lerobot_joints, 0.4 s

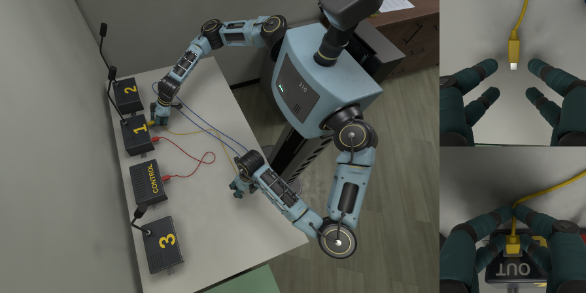R joints 58 51 -74 91 52 -60 -46, 585 -267 29, 43 1 -90, 0 100 1, 0, tips 18 -7 131, 19 8 131, -19 13 130, -19 -13 130. L joints 44 53 -68 129 58 -99 72, 338 181 49, 0 9 -100, -100 -4 0, 31, tips 19 23 131, 19 -23 131, -19 -23 131, -19 24 131. Torso joints 700. Base. Camera 548 380 903, -20 -43 -88, -93 36 3
{"right_j1.pos": 57.6, "right_j2.pos": 51.3, "right_j3.pos": -74.5, "right_j4.pos": 90.6, "right_j5.pos": 52.5, "right_j6.pos": -60.0, "right_j7.pos": -45.6, "right_grip.pos": 0, "right_thumb_x.pos": 18.2, "right_thumb_y.pos": -6.7, "right_thumb_z.pos": 131.4, "right_index_x.pos": 18.6, "right_index_y.pos": 8.3, "right_index_z.pos": 131.2, "right_middle_x.pos": -18.6, "right_middle_y.pos": 12.7, "right_middle_z.pos": 130.4, "right_ring_x.pos": -18.6, "right_ring_y.pos": -12.7, "right_ring_z.pos": 129.7, "left_j1.pos": 44.3, "left_j2.pos": 52.8, "left_j3.pos": -67.7, "left_j4.pos": 129.2, "left_j5.pos": 58.0, "left_j6.pos": -98.9, "left_j7.pos": 72.2, "left_grip.pos": 27, "left_thumb_x.pos": 18.9, "left_thumb_y.pos": 23.3, "left_thumb_z.pos": 131.0, "left_index_x.pos": 18.6, "left_index_y.pos": -23.5, "left_index_z.pos": 131.0, "left_middle_x.pos": -18.6, "left_middle_y.pos": -23.2, "left_middle_z.pos": 131.1, "left_ring_x.pos": -18.6, "left_ring_y.pos": 23.6, "left_ring_z.pos": 131.3, "t1.pos": 700.2, "forward.pos": 0.0, "left.pos": 0.0, "turn_left.pos": 0.0}

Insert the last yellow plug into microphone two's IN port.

{"right_j1.pos": 57.6, "right_j2.pos": 51.5, "right_j3.pos": -74.5, "right_j4.pos": 90.9, "right_j5.pos": 52.4, "right_j6.pos": -60.0, "right_j7.pos": -45.4, "right_grip.pos": 0, "right_thumb_x.pos": 19.1, "right_thumb_y.pos": 36.6, "right_thumb_z.pos": 90.7, "right_index_x.pos": 18.6, "right_index_y.pos": -41.7, "right_index_z.pos": 66.6, "right_middle_x.pos": -18.6, "right_middle_y.pos": -38.2, "right_middle_z.pos": 72.6, "right_ring_x.pos": -18.6, "right_ring_y.pos": 36.6, "right_ring_z.pos": 74.2, "left_j1.pos": 41.8, "left_j2.pos": 53.3, "left_j3.pos": -69.6, "left_j4.pos": 127.2, "left_j5.pos": 54.5, "left_j6.pos": -95.3, "left_j7.pos": 71.0, "left_grip.pos": 17, "left_thumb_x.pos": 18.9, "left_thumb_y.pos": 17.2, "left_thumb_z.pos": 131.0, "left_index_x.pos": 18.6, "left_index_y.pos": -18.5, "left_index_z.pos": 131.0, "left_middle_x.pos": -18.6, "left_middle_y.pos": -18.1, "left_middle_z.pos": 131.2, "left_ring_x.pos": -18.6, "left_ring_y.pos": 16.6, "left_ring_z.pos": 131.3, "t1.pos": 700.4, "forward.pos": 0.0, "left.pos": 0.0, "turn_left.pos": 0.0}
